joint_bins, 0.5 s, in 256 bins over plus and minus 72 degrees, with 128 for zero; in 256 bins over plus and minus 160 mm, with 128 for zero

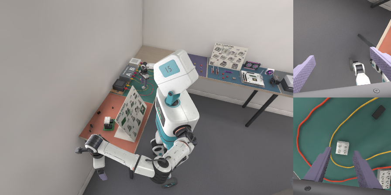R joints 97 127 -109 91 -95 77 -57, 108 -681 861, 0 0 -100, 39 -92 0, 51. L joints 123 35 -111 72 -64 98 -147, 532 255 1149, 0 0 -100, 0 -100 0, 128. Torso joints 394. Base. Camera 400 601 2029, -17 -67 -73, -98 21 4

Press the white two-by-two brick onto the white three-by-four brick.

132 126 116 123 127 118 127 22 128 128 128 128 128 128 128 255 129 128 128 128
